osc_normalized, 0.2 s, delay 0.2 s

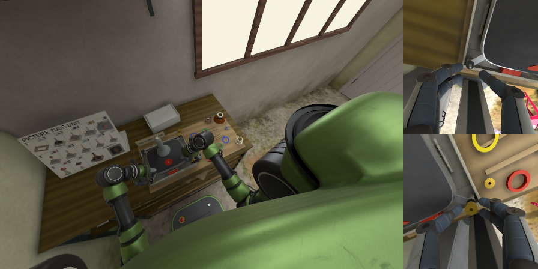R 381 -101 887, 0 0 -100, -33 -94 0, 30, tips 0 -24 145, 12 23 147, -12 23 146. L 376 148 912, 2 -1 -100, 15 -99 1, 29, tips 0 23 146, 12 -22 146, -12 -22 146. Base. Camera 94 -30 1640, 47 -23 -85, -43 -90 0

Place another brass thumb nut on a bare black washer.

[0.003, -0.116, 0.141, 0.000, 0.000, -0.092, 0.52, 0.000, 0.000, 0.000, 0.000, 0.000, 0.000, 0.000, 0.000, 0.000, 0.172, 0.029, 0.077, 0.051, -0.228, -0.269, 0.55, 0.000, 0.000, 0.000, 0.000, 0.000, 0.000, 0.000, 0.000, 0.000, 0.000, 0.000, 0.000]
